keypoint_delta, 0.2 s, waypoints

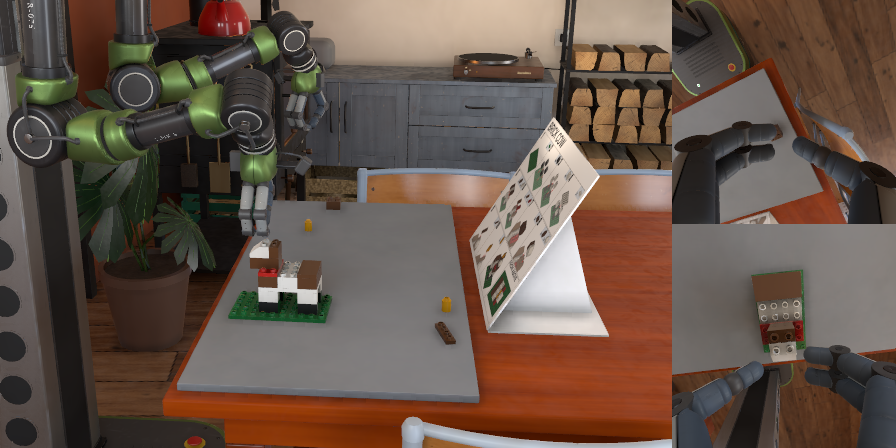R -121 462 1303, 1 100 -2, -11 -1 -99, 39, tips 0 -29 130, 12 27 131, -12 27 130. L -64 431 1912, 0 100 0, 57 1 82, 16, tips 0 17 129, 12 -16 131, -12 -16 131. Base. Camera 610, 0 33 95, 100 0 0

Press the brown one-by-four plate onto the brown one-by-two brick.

R500500500500501496501501505t500501499i500500500m500500500 L500500500503499504498499497t500500500i500500500m500501500 B500500500
